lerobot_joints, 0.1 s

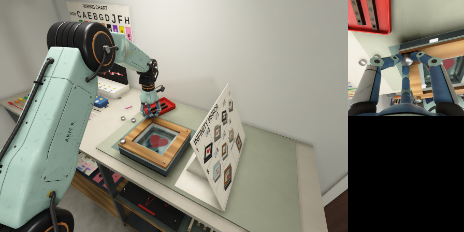R joints 19 36 78 3 57 146, 539 -187 933, -1 0 -100, -97 -23 1, 20, tips 0 -17 146, 17 8 147, -15 8 146. Torso joints 255. Base. Camera -141 -247 1445, 79 -7 -61, -7 -100 3
{"j1.pos": 18.6, "j2.pos": 35.9, "j3.pos": 78.4, "j4.pos": 2.9, "j5.pos": 57.5, "j6.pos": 146.5, "grip.pos": 14, "thumb_x.pos": 0.0, "thumb_y.pos": -16.9, "thumb_z.pos": 146.2, "index_x.pos": 17.2, "index_y.pos": 8.5, "index_z.pos": 146.8, "middle_x.pos": -15.5, "middle_y.pos": 8.3, "middle_z.pos": 145.8, "t1.pos": 254.7, "forward.pos": 0.0, "left.pos": 0.0, "turn_left.pos": 0.0}

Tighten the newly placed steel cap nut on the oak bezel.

{"j1.pos": 18.7, "j2.pos": 35.7, "j3.pos": 78.7, "j4.pos": 3.0, "j5.pos": 57.5, "j6.pos": 148.9, "grip.pos": 4, "thumb_x.pos": 0.0, "thumb_y.pos": -2.1, "thumb_z.pos": 139.2, "index_x.pos": -7.6, "index_y.pos": 2.3, "index_z.pos": 133.8, "middle_x.pos": 4.0, "middle_y.pos": -3.7, "middle_z.pos": 133.9, "t1.pos": 254.7, "forward.pos": -0.1, "left.pos": -0.1, "turn_left.pos": 0.0}
